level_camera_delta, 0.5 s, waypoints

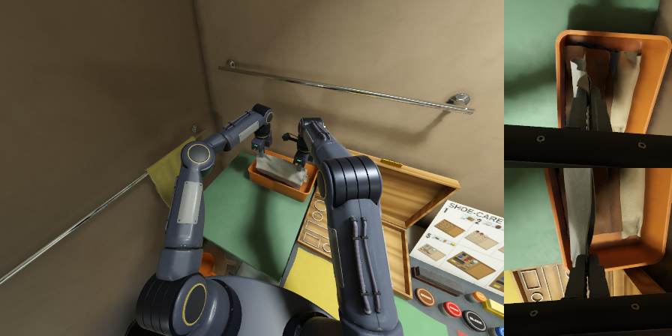R 216 539 534, 6 99 9, 50 -11 86, 3. L 49 540 630, 5 99 9, 50 -11 86, 3. Base. Head 15 45. Camera 735, 0 71 70, 100 0 0

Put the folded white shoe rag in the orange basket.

R501556501501500499497 L500555501501500499497 B500500500 E501500
